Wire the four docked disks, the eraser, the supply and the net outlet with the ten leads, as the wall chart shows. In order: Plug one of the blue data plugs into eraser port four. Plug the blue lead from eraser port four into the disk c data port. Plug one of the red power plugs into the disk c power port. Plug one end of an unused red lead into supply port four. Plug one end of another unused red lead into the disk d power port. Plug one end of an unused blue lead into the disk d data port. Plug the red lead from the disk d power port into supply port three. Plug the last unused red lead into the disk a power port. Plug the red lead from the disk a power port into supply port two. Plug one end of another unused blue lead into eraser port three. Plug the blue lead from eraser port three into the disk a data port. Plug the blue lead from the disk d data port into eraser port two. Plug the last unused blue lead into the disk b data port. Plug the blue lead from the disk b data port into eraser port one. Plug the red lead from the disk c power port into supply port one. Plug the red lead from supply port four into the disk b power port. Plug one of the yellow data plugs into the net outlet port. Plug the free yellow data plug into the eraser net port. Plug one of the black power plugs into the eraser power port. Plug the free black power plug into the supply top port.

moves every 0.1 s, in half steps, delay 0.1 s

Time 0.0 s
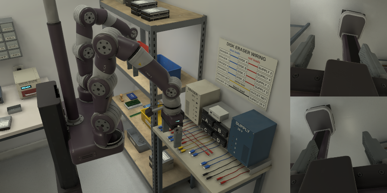C531 R523678458499600500538500407094e469579468 L478669598500600500537500407094e430578562

hold
R498500501 B501500503
B502500511
L498498501 B505499521
R500498500 L498498501 B508499532
B510499543
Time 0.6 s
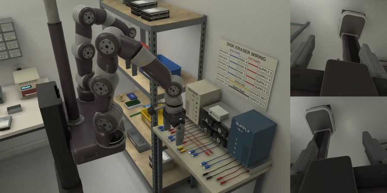C531 R526678462499600500541500409094e471579470 L475668600500600500541500409094e429578563

B512499553
B514499561
B516499568
B517499575
B517499577
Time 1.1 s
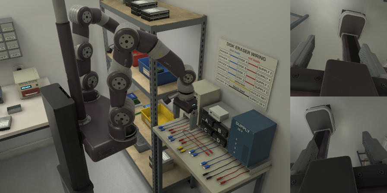C531 R539678483499600500558500418094e484579481 L463668609500600500557500418094e425578564

B519499582
B519499582
B519499582
B518499581
B518499579
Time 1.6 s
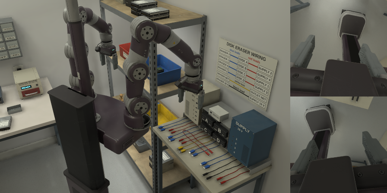C531 R551678524499600500580500441094e498579502 L439668620500600500580500441094e418578565

B517499573
B516499567
B514499559
B512499552
B509500542
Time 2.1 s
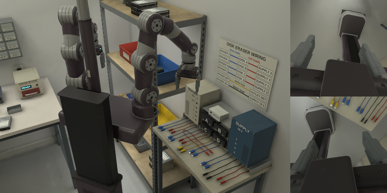C531 R550678557499600499593500462094e505579524 L419669623500600499593500462094e411578564

B507500532
B505500521
B503499510
hold
hold
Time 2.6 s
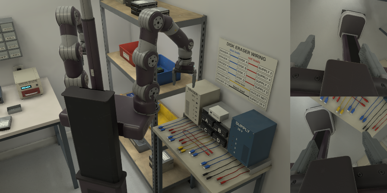C531 R548678569500600499595500470094e506579533 L412669623500600499595500470094e409578563

hold
hold
hold
hold
hold
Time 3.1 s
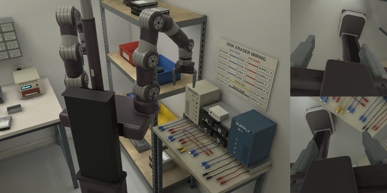C531 R548678568500600500595500470094e506579533 L412668622500600500595500470094e409578563

hold
R499500498 L499500498
R499506498e500508500 L499506498e500508500
R499516498e500518500 L499516498e500518500
R499526498e500528500 L499526498e500528500
R500534500e500536500 L500534500e500536500
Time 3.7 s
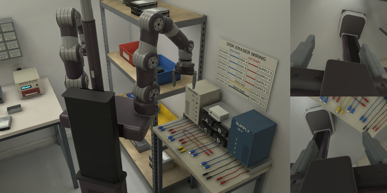C531 R548680568499600500595500470094e506580533 L412670622500600500595500470094e409580563

R500544500e501542502 L500544500e501542502
R500552500e505544504 L500552500e500544504
R499550498e504544502 L499550498e500544504
R499542498e500542500 L499544498e500542500
R499538498e499542498 L499540498e499542498
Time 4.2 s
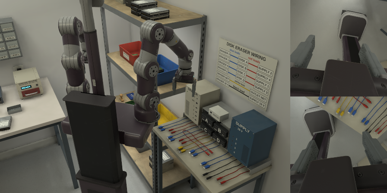C531 R548693568499600499595500470094e507591534 L412683623500600499595500470094e409590564

R499542498e500544500 L499540498e500544500
R500544500e500544500 L499542498e500544500
R500540500e499544498 L500540500e500544500
R500540500e499544498 L500542500e500544500
R499544498e500544500 L500544500e500544500
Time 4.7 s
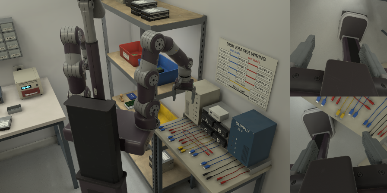C531 R548704568500600500595500470094e507602534 L412694623500600499595500470094e409602564

R499544498e500544500 L499542498e500544500
R499542498e500544500 L499542498e500544500
R499542498e500544500 L499544498e500544500
R499542498e500544500 L499542498e500544500
R500540500e500542500 L500538500e500542500
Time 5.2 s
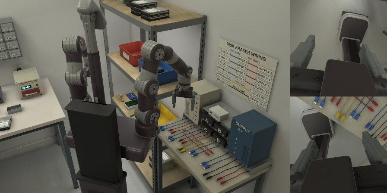C531 R548716568499600499595500470094e507614534 L412706622500600499595500470094e409613564

R500540500e500542500 L500540500e500542500
R499540498e500542500 L499542498e500544500
R499540498e500542500 L499542498e500544500
R499542498e500544500 L499542498e500544500
R500542500e500544500 L500540500e500542500
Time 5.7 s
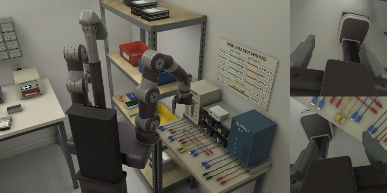C531 R548727568499600499595500470094e507625534 L412717622500600500595500470094e409624564

R500540500e499542498 L500540500e500542500
R498538501e499542498 L499540498e499544498
R497532499e495542496 L499534498e500542496
R499524498e494536494 L499524498e500536496
R499514498e496522498 L499514498e501522497
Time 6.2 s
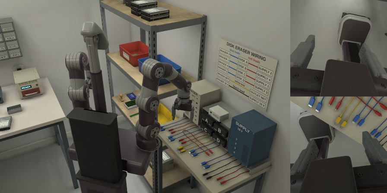C531 R548736568500600500595500470094e507636533 L412727622500600500595500470094e409635563

hold
hold
hold
hold
R494516510499472503460
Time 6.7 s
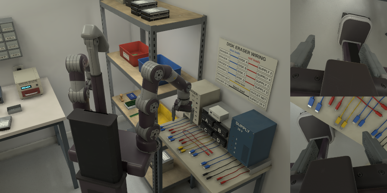C531 R548738568500600500595500470094e506638533 L412728622500600500595500470094e409638563

R485534523498444508460
R482546532497422511460
R479552536498412513468
R476556535502406515500
R476554535505406516500
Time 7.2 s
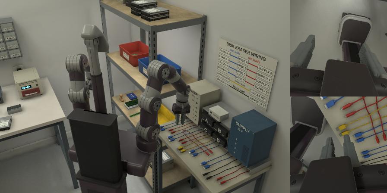C531 R544748575492600495595509528022e513641541 L412728622500600500595500470094e409638563

R477554532506406518500
R477554532507406519500
R478554534509406520500
R476552535512408521500
R475550533516406523500
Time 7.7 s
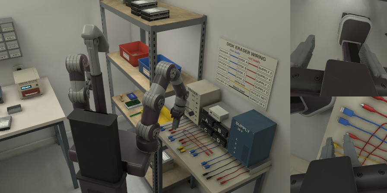C531 R538762584481598489539518590022e523649556 L412728622500600500595500470094e409638563

R476546530519408524500
R478542529519410524500
R480540526518416522500
R485544518515438517500
R492546510511464510500
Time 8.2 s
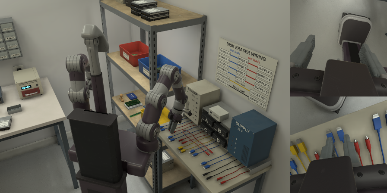C531 R533774591471594483461504592022e529660570 L412728623500600500595500470094e409638563

R497530502
R499510498503498501500
hold
hold
R500498500500500500500
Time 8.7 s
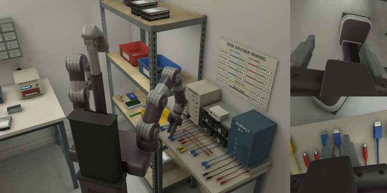C531 R532780592470594484452500588022e531665574 L412728622500600500595500470094e409638563

hold
R499500498
R499506498
R501510497
R501510497
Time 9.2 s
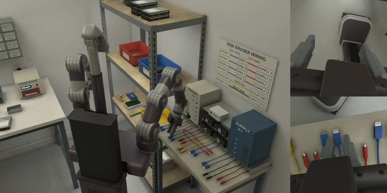C531 R532780592470594483452500588022e531665574 L412728622500600499595500470094e409638563

R501510497
R501510497500498500500
R501510497
R501510497
R501510497
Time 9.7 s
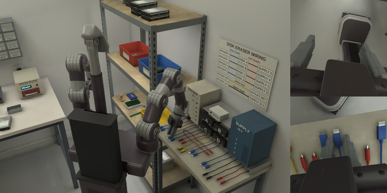C531 R533784592470594483451500587022e532667576 L412728623500600499595500470094e409638563

R499508498
R498508497
R495508496
R493508497
R499498498
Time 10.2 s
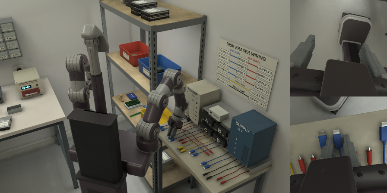C531 R533786592470594483451500587022e533669577 L412728622500600500595500470094e409638563

hold
hold
hold
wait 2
R500498500500500500478
hold
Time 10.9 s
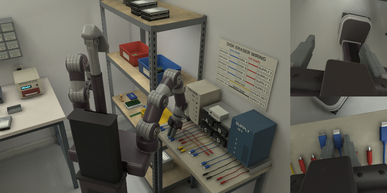C531 R533786592470594483451500587022e533669577 L412728622500600500595500470094e409638563

hold
hold
R499496498
R499472498501506497500
R500444500499514494500
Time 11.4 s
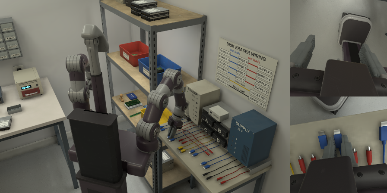C531 R533785592470594483451500587015e533669577 L412728622500600499595500470094e409638563

R503444505496538481500
R507462512493566472500
R515478514495582468500
R526486512498586469500
R532490511500588472500
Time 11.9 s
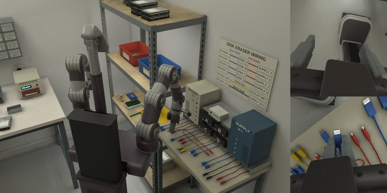C531 R535775594484598491500509600015e526659570 L412728623500600499595500470094e409638563

R537490511503590473500
R541490511506590475500
R542490512510590478500
R544488511512590481500
R544486511514590485500
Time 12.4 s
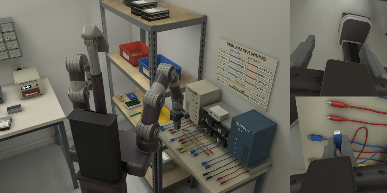C531 R546773598503600501573497569015e524656567 L412728623500600499595500470094e409638563

R545484508516590488500
R545482506517592490500
R545484501521590492500
R545484501522592494500
R544482500526590496500
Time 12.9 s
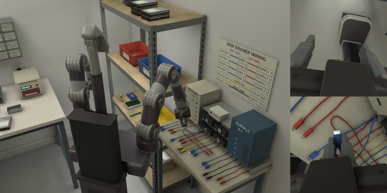C531 R557769600517598509598484493015e525655564 L412728623500600499595500470094e409638563

R543482498527588498500
R542482496530588499500
R540482493528586500500
R533484492525572499500
R523488496521556499500
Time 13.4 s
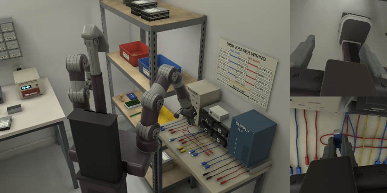C531 R568765599527595515564494423015e526655559 L412728622500600499595500470094e409638563

R512492497512532500500
hold
hold
hold
hold
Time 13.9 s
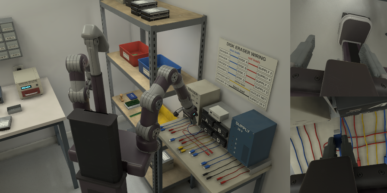C531 R571764599530594516548499412015e525655558 L412728622500600499595500470094e409638563

hold
R498498497
hold
hold
R499498498500502500500
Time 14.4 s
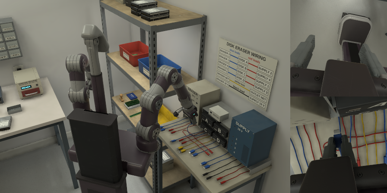C531 R571764599530594516548499412015e525655557 L412728622500600499595500470094e409638563

hold
hold
hold
R495506515
R492514533
R491518543
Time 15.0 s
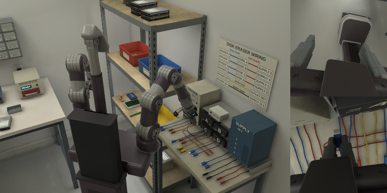C531 R570765600530594515547499412015e525656558 L412728622500600500595500470094e409638563

R492518545503500501500
R496514537
R503510528
R506504518
R507498508
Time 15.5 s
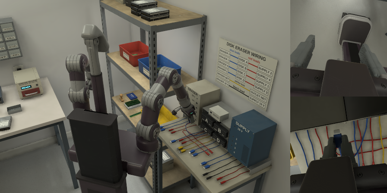C531 R569769610530594516547500412015e526661566 L412728623500600500595500470094e409638563

R509496504
R511498503
R512498505
R515500505
R513500506
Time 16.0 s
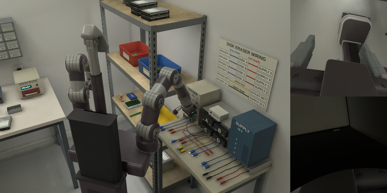C531 R571769612530594516547500412015e528662567 L412728622500600500595500470094e409638563

hold
R510500506
hold
R513500506502500496500
R522502510503500493500
R530502515505500492500
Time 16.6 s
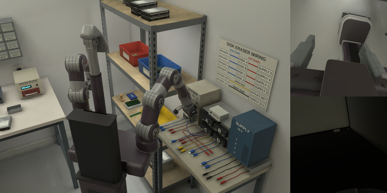C531 R572769612530594515547500412015e528662567 L411728622500600500595500470094e409638563

R530502515
hold
hold
hold
R508500505502500499500
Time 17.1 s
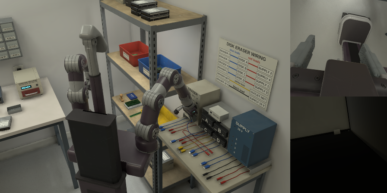C531 R573769613531594516547500412015e529663568 L411728622500600500595500470094e409638563

R496500498500500500500
R493500497500500500500
hold
hold
R496496498500500500500
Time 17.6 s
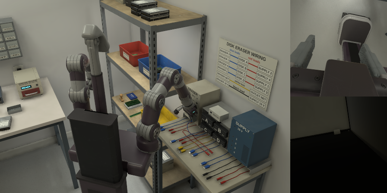C531 R573769613531594516547500412015e528662567 L412728623500600499595500470094e409638563

hold
R496496498
hold
R496496498500500500510
R496496498500500500507
R496496498
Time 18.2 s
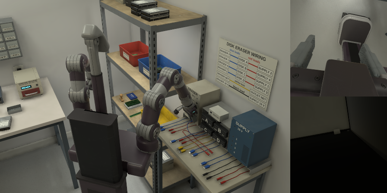C531 R573769613531594516547500412025e528662567 L412728622500600500595500470094e409638563

R488482491497492502500
R475462482492480502500
R468458473483456503500
R467470464474430504500
R469484460469414507500
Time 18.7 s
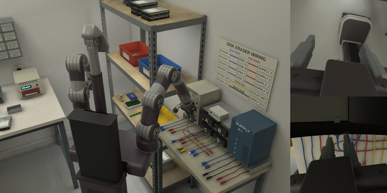C531 R569763610527595515560495420022e525657563 L412728622500600499595500470094e409638563

R469494460470412508500
R466502462474410511500
R461506462477410512500
R459512462479408512500
R457516463483408515500
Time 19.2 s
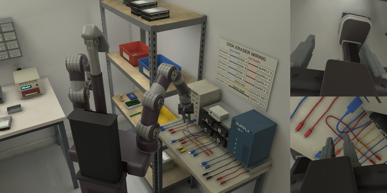C531 R560762600511599507599490488022e525653560 L412728623500600499595500470094e409638563

R455520464487408517500
R455520464490408518500
R455520466492410518500
R453522468496410521500
R454524469500410523500
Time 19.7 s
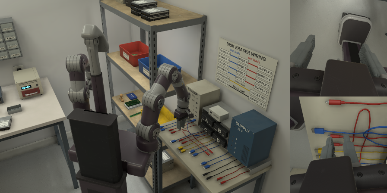C531 R548768590493600497570507571022e526654560 L412728622500600499595500470094e409638563

R455522471501410525500
R463522473506410526500
R470520476509410527500
R482520481514410527500
R490522483516414523500
